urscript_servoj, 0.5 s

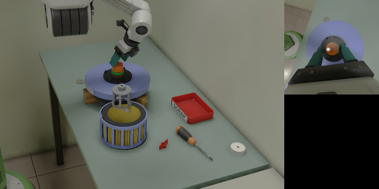R joints -119 93 121 93 -68 -80 43, 326 487 179, -46 21 -86, 42 91 -1, 59. Torso joints 516. Base. Camera 760 -981 998, -18 82 -54, 97 24 3
servoj([-2.0728, 1.6203, 2.1185, 1.6311, -1.1855, -1.3908, 0.7466])
rq_move(96)
set_torso([0.516])
set_base([0.000, 0.000, 0.0000])

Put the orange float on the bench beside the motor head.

servoj([-2.0513, 1.5779, 2.1577, 1.5900, -1.1547, -1.3528, 0.7308])
set_torso([0.518])
set_base([0.000, 0.000, -0.0001])
